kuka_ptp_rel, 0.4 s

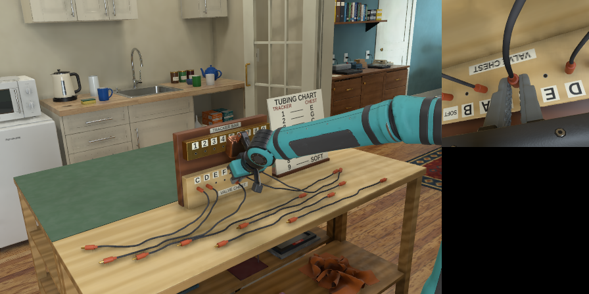R joints 51 -11 121 -32 28 41, 412 -513 88, 25 -69 -67, 94 35 -1, 11. Base. Camera 610 638 568, -13 -95 -30, -99 14 -4

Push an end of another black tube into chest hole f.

PTP_REL {A1 1.40, A2 1.02, A3 -0.09, A4 7.39, A5 -2.75, A6 -9.75}
GRIP(0.0)
